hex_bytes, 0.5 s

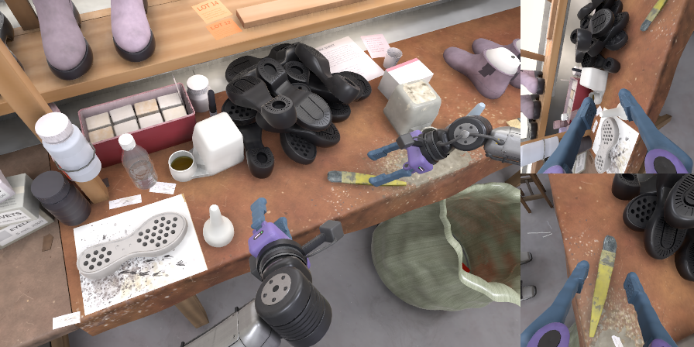R 298 701 443, -64 76 7, 11 0 99, 58. L 33 553 246, -9 59 80, 69 62 -38, 38. Camera 766, 3 86 52, 100 -3 0

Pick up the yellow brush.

77081AA278008008006C98018018008008008009EE
